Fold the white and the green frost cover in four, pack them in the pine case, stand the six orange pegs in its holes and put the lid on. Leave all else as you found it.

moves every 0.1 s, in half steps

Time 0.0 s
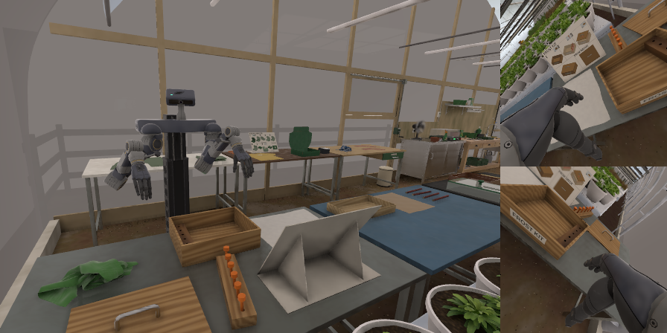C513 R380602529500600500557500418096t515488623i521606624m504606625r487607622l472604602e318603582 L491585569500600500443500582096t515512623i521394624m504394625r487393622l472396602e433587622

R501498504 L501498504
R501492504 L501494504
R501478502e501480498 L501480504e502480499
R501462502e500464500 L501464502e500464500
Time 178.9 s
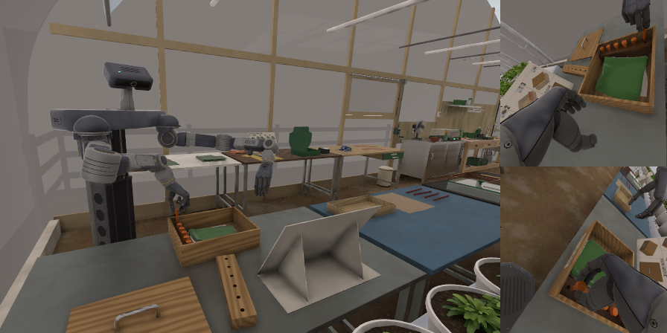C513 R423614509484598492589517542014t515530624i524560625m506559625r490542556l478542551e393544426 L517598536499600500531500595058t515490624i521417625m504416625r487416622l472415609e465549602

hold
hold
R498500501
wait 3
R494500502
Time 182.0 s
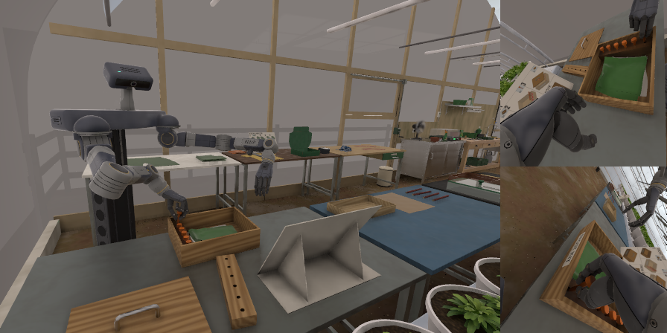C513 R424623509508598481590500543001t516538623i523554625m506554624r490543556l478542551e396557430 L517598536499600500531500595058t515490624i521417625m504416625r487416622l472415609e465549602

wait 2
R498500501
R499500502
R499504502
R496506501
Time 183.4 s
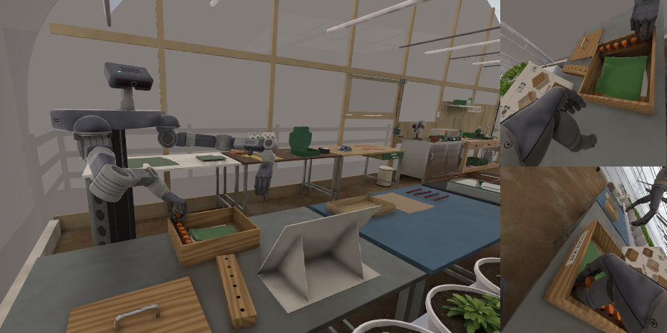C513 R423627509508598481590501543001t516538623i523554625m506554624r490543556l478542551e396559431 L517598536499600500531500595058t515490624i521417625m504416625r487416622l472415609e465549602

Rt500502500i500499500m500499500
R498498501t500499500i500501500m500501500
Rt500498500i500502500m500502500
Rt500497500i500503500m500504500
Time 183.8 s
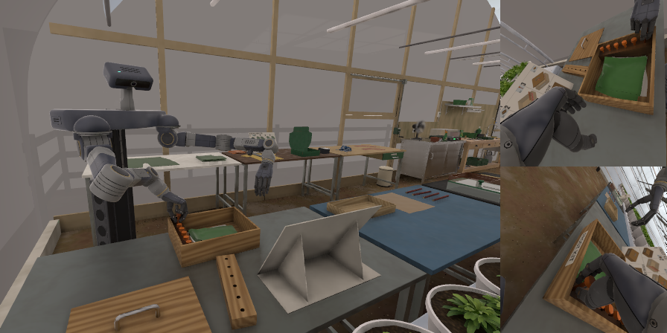C513 R423626509508598481590501543004t516536623i524556625m506555624r490543556l478542551e396559431 L517598536499600500531500595058t515490624i521417625m504416625r487416622l472415609e465549602

Rt500496500i500504500m500505500
Rt500487501i500515501m500515501r500498503l500499501
Rm500514501r500497504l501497503
Rt500491501i500511500r500498507l501498505
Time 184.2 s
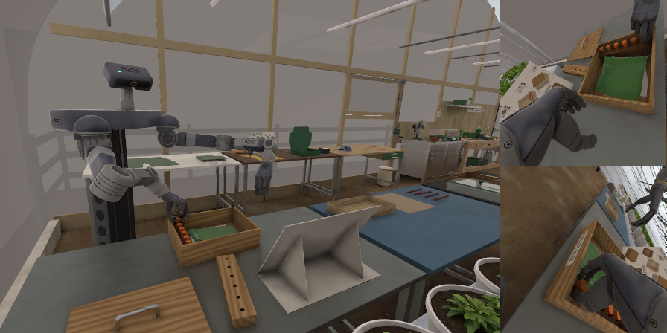C513 R423626509508598481590500543026t516528624i524568626m506569625r490541558l478540553e396559431 L517598536499600500531500595058t515490624i521417625m504416625r487416622l472415609e465549602

Rt499493501l501499503
Rt499492501r500499503l500500502
Rt500492500m500501500r500500502l500500502
Rt500492500r500500502
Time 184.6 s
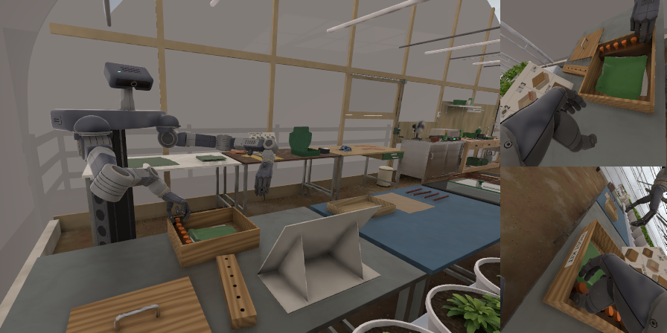C513 R423626509508598481590501543033t515524624i524573625m506572625r490540564l478539557e396559431 L517598536499600500531500595058t515490624i521417625m504416625r487416622l472415609e465549602

Rt500492500r500500502l501500502
Rt500492501l501500502
R496498499r500500501
R496496499
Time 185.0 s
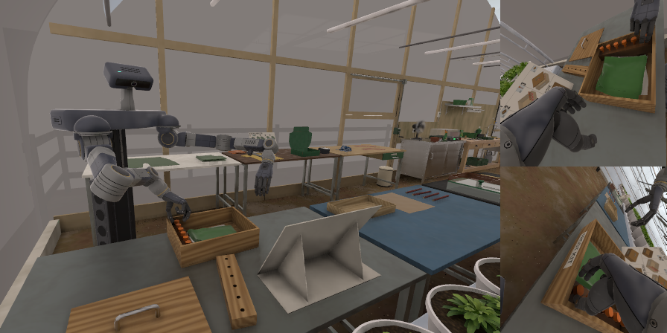C513 R424626509508598481590501543037t514520624i524573625m506573625r490540566l479539559e396559431 L517598536499600500531500595058t515490624i521417625m504416625r487416622l472415609e465549602

R496494499t501495501
R498494501
R498494501
R498492501t501498500
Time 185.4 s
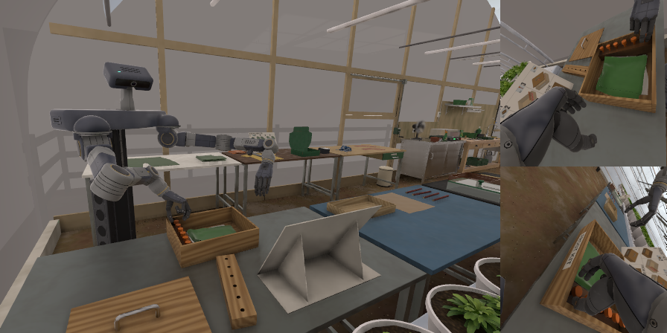C513 R423625509508598481590501543041t515517625i524573625m506573625r490540566l479539559e397558431 L517598536499600500531500595058t515490624i521417625m504416625r487416622l472415609e465549602

R500492500t501500500
R500490500t500502500e504486499
R498476501t499504499e504482499
R499460498502502499500e498476494
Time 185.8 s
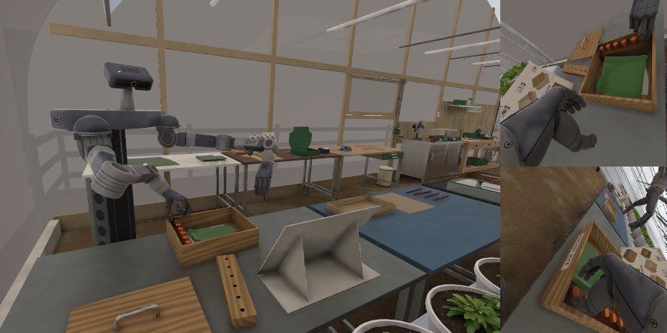C513 R424622510508598481590501543040t515518625i524573625m506573625r490540566l479539559e397556431 L517598536499600500531500595058t515490624i521417625m504416625r487416622l472415609e465549602

R503454482504512499500e487470483
R509456466505522503500t500501500e474472474
R511468457507526504500
R513478451507530504500
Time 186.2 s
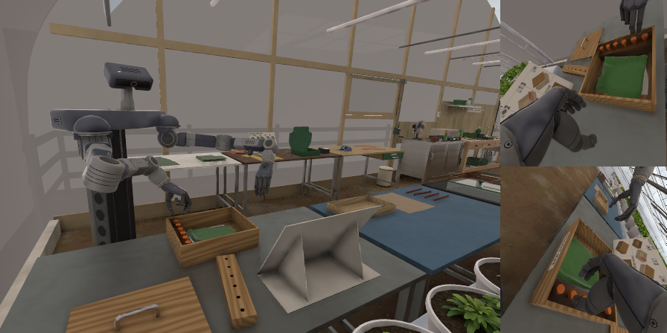C513 R425614505505598484595500532037t515520624i524573625m506573625r490540566l479539559e392551426 L517598536499600500531500595058t515490624i521417625m504416625r487416622l472415609e465549602

R512484449509534504500
R512486449509534504500
R512486449507532504500e458490477
R514484448507532504500e461486480
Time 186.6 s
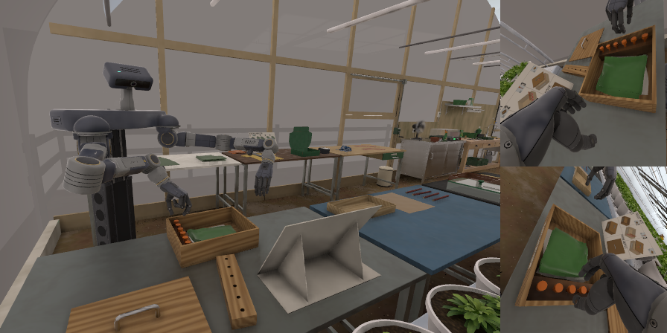C513 R428610494499599490600502508037t515521624i524573625m506573625r490540566l479539559e382550420 L517598536499600500531500595058t515490624i521417625m504416625r487416622l472415609e465549602

R513484451509532504500
R513484451509532504500
R513486451507532504500
R510486455507530504500
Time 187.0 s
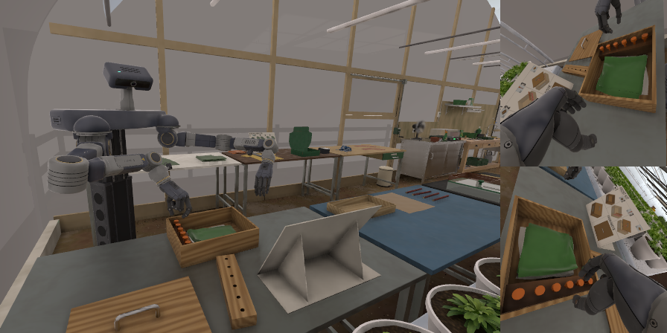C513 R432607482494600499598506481037t515521624i524573625m506573625r490540566l479539559e374549417 L517598536499600500531500595058t515490624i521417625m504416625r487416622l472415609e465549602

R509488466507522502500
R505492476504514501500
R501496487501508502500e498494499
Re504494501
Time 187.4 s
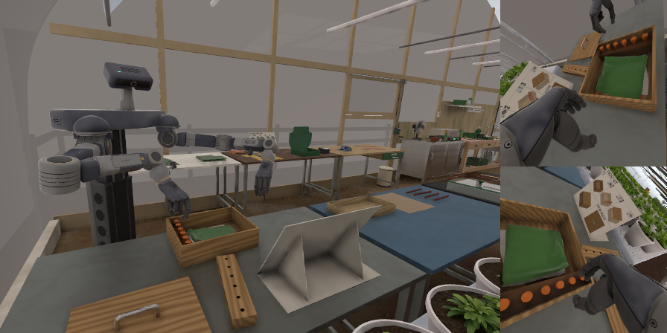C513 R433605476492600503595508469037t515521624i524573625m506573625r490540566l479539559e370549416 L517598536499600500531500595058t515490624i521417625m504416625r487416622l472415609e465549602

hold
hold
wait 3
R499500502
hold
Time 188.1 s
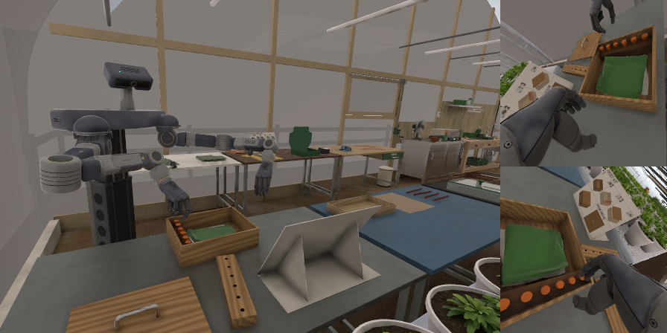C513 R433605476492600503595508469037t515521624i524573625m506573625r490540566l479539559e370548416 L517598536499600500531500595058t515490624i521417625m504416625r487416622l472415609e465549602

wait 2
Rt500499500i500502500
Rt500492501i500510502m500505501r500499505l500500501
Rt500481502i499518502m499516502r499501524l501498514
Rt500474500i498526499m498522502r498527550l499509538
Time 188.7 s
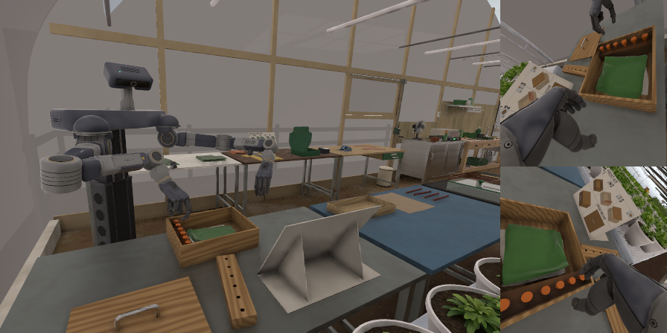C513 R433605476492600503595508469054t515512626i524583627m506579626r490538575l479538563e371549416 L517598536499600500531500595058t515490624i521417625m504416625r487416622l472415609e465549602

Rt500477498i497523497m498525500r498558549l495541546
Rt500485497i498514497m498519498r499558528l492566526
Rm499511498r499541505l493549506
Rr500518498l499524494
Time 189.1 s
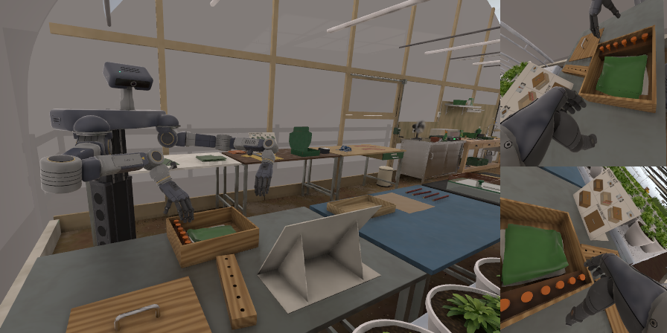C513 R433605476492600503595508469096t515489623i521605624m504605626r488599623l472595607e371549416 L517598536499600500531500595058t515490624i521417625m504416625r487416622l472415609e465549602

Rl500508496
R497500488500504500500t500508501i500487501m500492500r500492499l501481504
R494502464499510498500t500512502i500484502m500488500r500489500l500480506
R492502436499516498500t500515501i500486501m500488500r500489500l500496502e442494488
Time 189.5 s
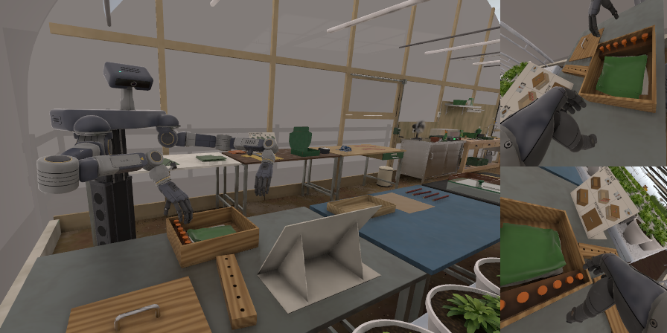C513 R433605473493600503593508465087t515495624i521594625m504599625r488598622l472585609e367549415 L517598536499600500531500595058t515490624i521417625m504416625r487416622l472415609e465549602

R490504413499522498500t500512500i500489500m500488500r500489500l501500500e425492486
R490506399497526497500t500510500i500490500m500488500r500489500l501495500e423496491
R490506395497526497500t500511500i500490500m500488500r500489500l500488500e426496496
R490504395498526499500t500511500i500490500m500488500r500488500l500494500e435494500
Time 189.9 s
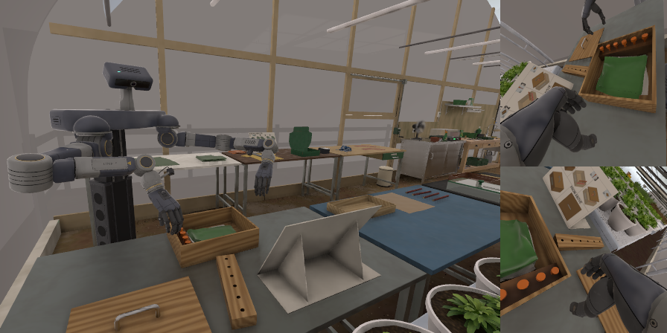C513 R431606452495600503586506449058t515509625i521581626m504584626r488584622l473580609e350547413 L517598536499600500531500595058t515490624i521417625m504416625r487416622l472415609e465549602

R490504395498526499500t500510500i500495500m500493500r500490500l500496500e440500503
R490504395497528497500t500502500i500496500m500495500r500495500e452504506
R490506395497528497500t500503500m500496500r500497500e462500505
R491508396497526497500i500497499m500498499e470500504
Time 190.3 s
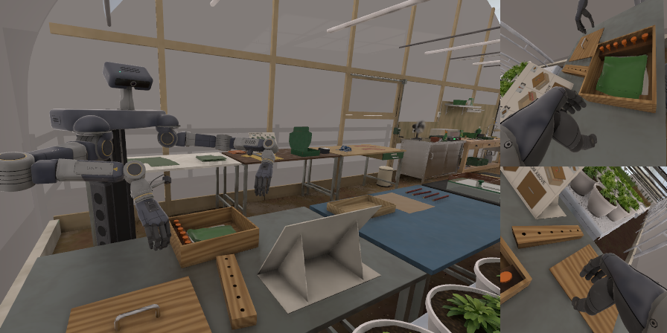C513 R430608428497600502574504432043t515517625i521574626m504575626r488575622l473576609e339547414 L517598536499600500531500595058t515490624i521417625m504416625r487416622l472415609e465549602

R490506395498526499500t500508499i500496499m500498499e478504504
R490504395498528499500t500502500i500501500e484504503
R491506396497528497500m500500501e494504502
R493514404497524497500i500502500e498510501
